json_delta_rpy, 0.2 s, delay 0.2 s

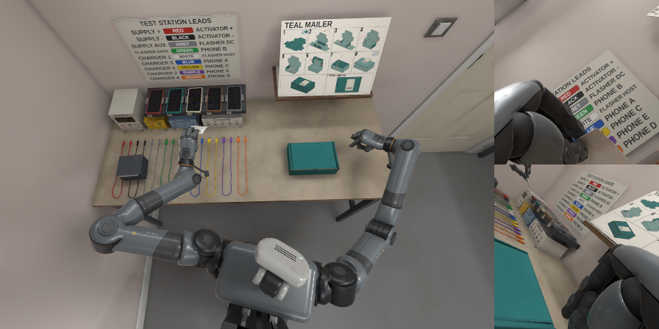R 682 -280 981, 19 44 -88, 29 83 48, 0, tips 23 43 81, 23 47 124, 6 44 75, -13 40 67. L 548 424 1044, 90 15 -41, -40 -6 -91, 0, tips 17 -45 122, 24 -56 124, 6 -58 124, -13 -54 120. Base. Camera 67 38 1940, 39 13 -91, 23 -97 -3

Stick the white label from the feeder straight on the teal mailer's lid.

{"left": {"position": {"x": 10.5, "y": -45.5, "z": -1.4}, "rotation": {"roll": 0.0, "pitch": -0.5, "yaw": -0.5}}}
